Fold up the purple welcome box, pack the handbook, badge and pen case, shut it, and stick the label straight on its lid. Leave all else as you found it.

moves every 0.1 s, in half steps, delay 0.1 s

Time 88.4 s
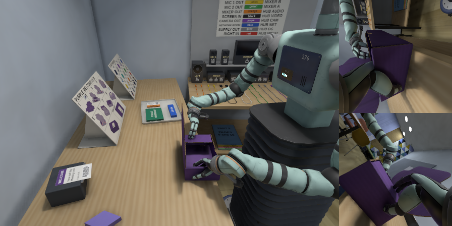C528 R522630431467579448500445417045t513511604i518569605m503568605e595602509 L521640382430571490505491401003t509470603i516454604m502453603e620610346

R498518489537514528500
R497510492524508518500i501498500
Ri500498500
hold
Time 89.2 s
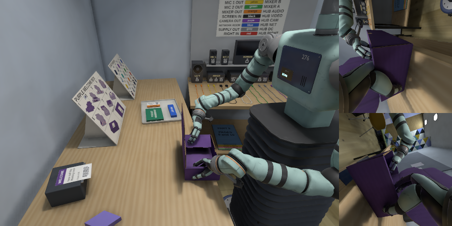C528 R521633430451582469500464407045t513510605i518568605m503568605e597603509 L521640382430571490505491400003t509470603i516454604m502453603e620610346

R498510497518504512500m500495500
R499518496532508524500
R499520496538506525500m500495500
R499518498537504524500i500499500m500495500
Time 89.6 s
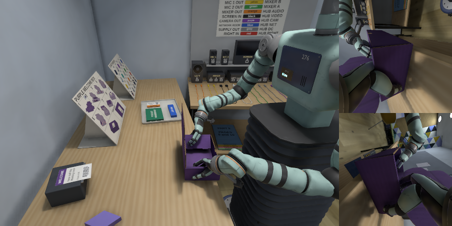C528 R521636430439578486500483401043t513510604i518568605m503563605e601606505 L521640382430571490505491400003t509470603i516454604m502453603e620610346

R498516501529504519500m500495500
R499510503521502515500t500508500i500495500m500499500
R499504503513500508500
R499500506t500508500i500495500m500499500
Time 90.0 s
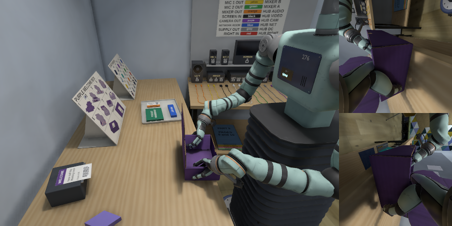C528 R520638431430572500500500400036t513515604i518566605m503560605e604608501 L521640382430571490505491400003t509470603i516454604m502453603e620610346

R499498506t500505500i500494500m500497499
R497496507t500505499
R498494508t500505499i500493499m500496499
R500494507t500506499i500493499m500496500
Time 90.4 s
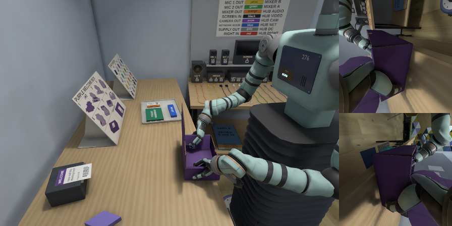C528 R520638432430572500500500400028t513521603i518564605m503559605e604608502 L521640382430571490505491400003t509470603i516454604m502453603e620610346

R500494507t501506500i500493499m500496500
R498492508t501506499i500492499m500495499
R500492507497500499500t501506499i500492499m500494499
R499492503t500507498i499491498m500493498
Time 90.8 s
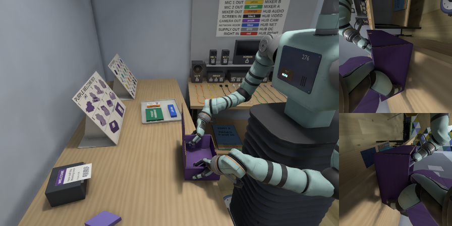C528 R520637433430572500500500400019t513526603i518560605m503557605e604607503 L521640382430571491505491400003t509469603i516454604m502453603e620610346

R499492503496500501500t500507498i499490498
R499490503496500501500t500508498i499489498m501493498
R499490503496500501500t501509498m501492498e504500499 L499510498499500503500
R498492504494502499500t501510497i500488497m501491498
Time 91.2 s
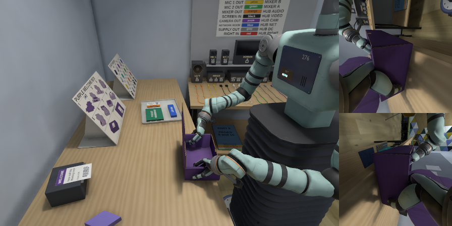C528 R520636433430572498500497400017t513528603i518559605m503556605e604607504 L521640382430571491504492400003t509469603i516453604m502453603e620610346

R498494504t501512496i500487496m500490497
Rt501513495i500486496m500489496
Rt501514495i499486496
Rt501515495m500489496
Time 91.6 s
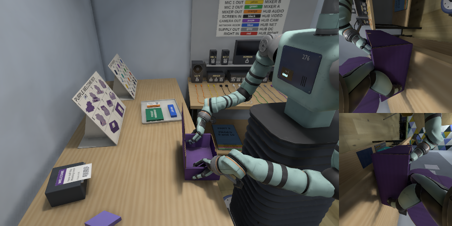C528 R520635433431572497499495400016t513528603i518558605m504555606e605607504 L521640382430571491504492400003t509469603i516453604m502453603e620610346

R499496503t502516494i499485496
R499494503t502517493i499484495m500488495
Rt502518493
R498494504498500501500t502519492i499483494
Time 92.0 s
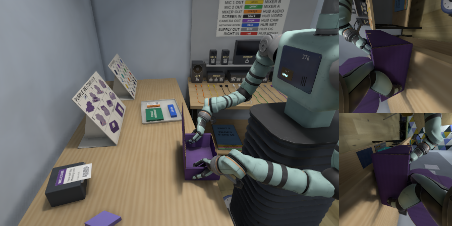C528 R521635433431572497499495400015t513528603i518557605m503555606e605607504 L521640382430571491504492400003t509469603i516453604m502453603e620610346

R498492504496500501500 L499510498
Rt502521491i499482494m501487495
hold
Rt503522490i499481493m501486494
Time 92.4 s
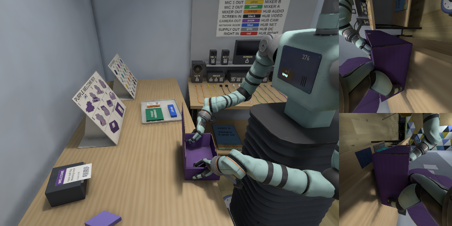C528 R521634433431572495500493400015t513529603i518557605m503555606e605607504 L521640382430571492504492400003t509469603i516453604m502453603e620610346

hold
R499498503501500502500t503523489i500480493m500485493
R499512503507500503500t503519492i500484494m500487494
R498524501509500503500t502515494i499487496m500489495
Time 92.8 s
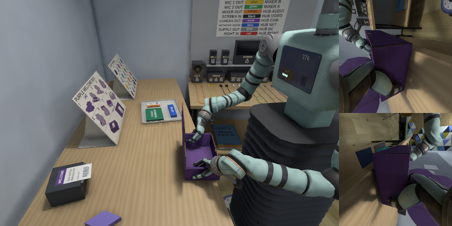C528 R520636433430571497500496400011t514530603i519554605m503552605e605607504 L521640382430571492504492400003t509469603i516453604m502453603e620610346

R500526500508500502500t501512496i499491497m500492497
R501524497507500500500t500511496i499494498m500494498
R499528498508500497500t502510497i500495499m501495499
R497526499509500499500t504510497
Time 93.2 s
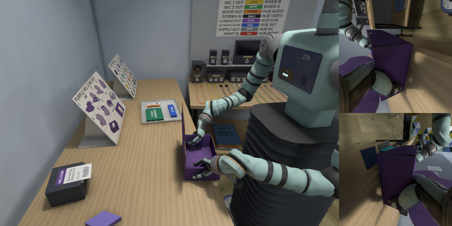C528 R521639433429570500500500400012t511528603i517553604m503551604e605607503 L521640382430571491505492400003t509469603i516453604m502453604e620610346

R497522499511500498500t503510497i500494498
R497522499511500498500t503510497i500494498m500495498
R496522501t503510497
hold
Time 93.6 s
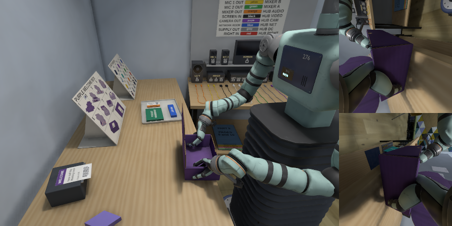C528 R521640433430571504500506400013t510526603i517553604m503551605e605608501 L521640382430571491505492400003t509469603i516453604m502453604e620610346

hold
R498510504t504513496i500493498
R499502506498502504500t505524490i500486495m501492497
R497498507493502504500t506529487i500482493m501490496
R497494507488500503500t506529486i500481492m501488495
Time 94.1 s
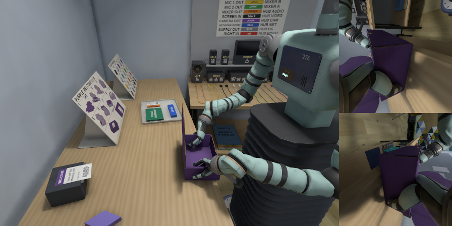C528 R521640433430571504499505400012t511528603i517553604m503551605e605608501 L521640382430571491505492400003t509469603i516453604m502453604e620610346

R499492506485500503500i499481493m501487495
R499490506485500503500t505528486m501488495
R502490503488498503500t503528486m500490496
R501490502489496505500
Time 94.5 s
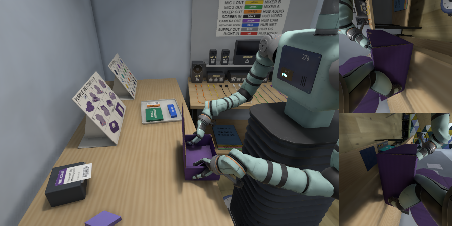C528 R521639434430572499497497400004t513530603i516546603m504547604e606608503 L521640382430571491505492400003t509469603i516453604m502453604e620610346

R499492503491496504500t503529485i502486494m500488495
hold
hold
R501496502i495488494
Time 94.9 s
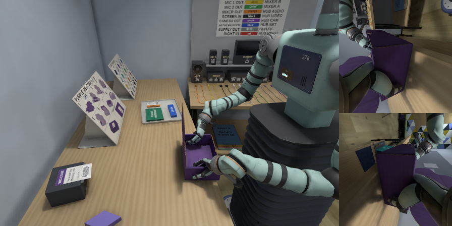C528 R521638434430571496497492400003t513531603i522546603m504547605e606607504 L521640382430571491505492400003t509469603i516453604m502453604e620610346

hold
R501498502501498502500t501526487i494490495m500489494
R499506498508498502500t501522490i497491496m500490495e502504489
R501512497514498503500t500519492i499493497m500491495
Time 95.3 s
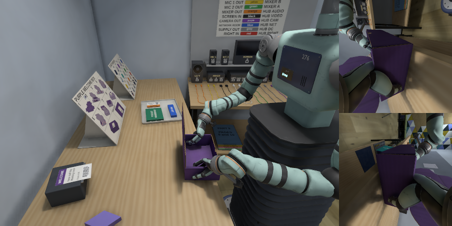C528 R521638434430571496498493400004t513531603i518547603m504547605e606607504 L521640382430571491505492400003t509469603i516453604m502453604e620610346

R499514496514498503500t500517493i499494498m501492496
R499518496514498503500t501516494i500495498
R498520497513498501500t503515494i500494497m501494497
R498520497509500503500i500494498
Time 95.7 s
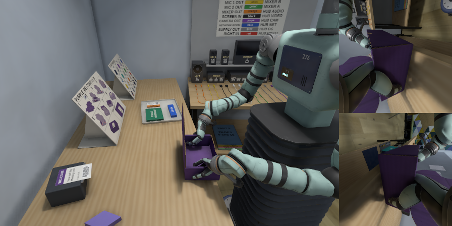C528 R521640434430571503499503400004t510530603i517547604m503547605e606608501 L521640382430571491505492400003t509469603i516453604m502453604e620610346

Rt504515495m500495498
R497518499t504515495
R497518499i500495498
R497518499502498503500
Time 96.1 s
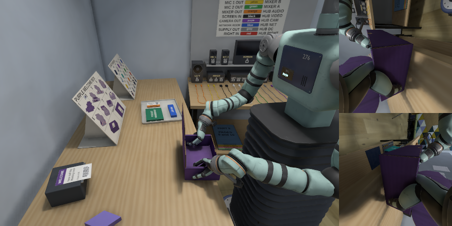C528 R521640433430572505498506400005t510529603i517546603m503546604e606608499 L521640382430571491505492400003t509469603i516453604m502453604e620610346

Rt505514495i500496498
hold
R497514499502502503500t505520492i499492497m501494497 L498508497
R496508498503506505500t507529485i499486493m501491495 L497502499
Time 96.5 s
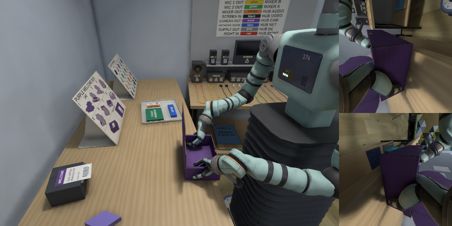C528 R521640433431572506498507400005t510529603i518546603m503546604e605609499 L521640382430571490505491400003t509469603i516453604m502453604e620610346

R493502500503508505500t507530485i499485493m501490495 L494498502
R479498504t507530485i499485493m500489495 L480496506e481494489
R461498509502500503500 L467494512501498502500t507471485e465490487
R448500515501496502500t505530484 L458494516501496502500t505478490i500513495m501505498
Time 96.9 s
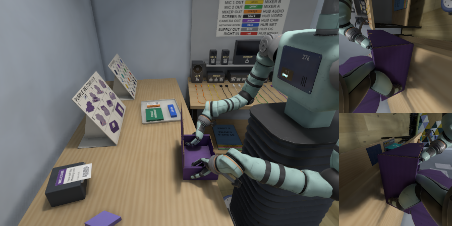C528 R517640434430571510495509401003t512529604i523545603m504545604e604609497 L517640383430571490505492400003t510469603i516454604m502453604e616609344

R443502518500494500500i494486493m500490495 L453496519499496503500i500512495
R437502520500494500500 L447496521498494501500t505477489i500514494m501506497e444486503
R431502519500494500500 L444496520500494500500e442482502
R428500518500494500500 L444496520501494502500t506474487i501516492m501507496e443480508
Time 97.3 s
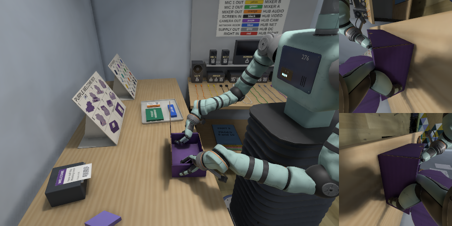C528 R505640438430571507499509400003t511530603i517546603m503546605e594605501 L507640386430571488509491401004t510470603i515453604m503453604e607607346

R431498519501494502500 L445494522499494503500t507470485i501518491m501508496e442476507
R435498518501494502500 L449496521498494501500t507470484e446476509
R442498517 L455496520500494500500t506470484e449476509
R452498515499498503500t506528487i500487494 L462496515501496502500e457476507
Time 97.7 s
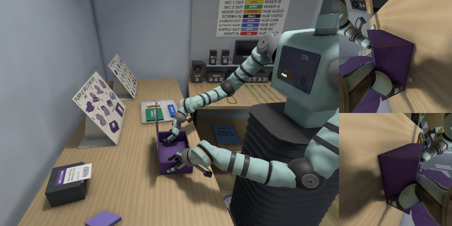C528 R490640441430571504504509400003t510530603i517546603m503546605e580598502 L494640390431571484513491401004t511470603i518454604m504453604e595602347

R464498511499496503500t506530485i500485493m502489494 L472496511e469482508
R482498505 L487496506500498500500e483492506
R496498501
hold
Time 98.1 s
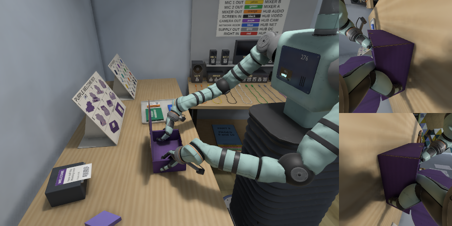C528 R483640443429570502506508401003t511530603i518546604m507546605e573594502 L489640392431571483516492402003t511470603i519454604m504453604e588599349

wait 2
R502498499t502516494i499492497m498494497 Lt502484494i498509496m500504498
R502496499t501500500i500499500m500499500 L502494499t500501500i500501500m500501500
R502494499t500499500i500501500m500501500 L502492499i500499500m500499500
R502488499501500497500t500499500i500501500m501502500 L503488498502502499500t500501500i501499500m500498500
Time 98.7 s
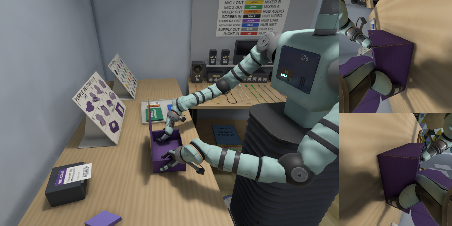C528 R483640443429570502505508401005t511529604i518547604m506547605e573594502 L489639392431571483516492402005t511471604i518453604m504453604e588599349

R501474502494496483500t500499500i500502500 L502474496510506486500t500501500i500498500m500498500
R502458506485492467500t500498500i500502500m501502500 L504458495519508471500t500502500i500498500m500497500
R508444505490494452500t501491500i500510500m500510500 L509444496521506455500t501508500i500491500m500492500
R517438503498498442500t501492500i500513500m498510499 L518440498516504444500i500489500m500491500
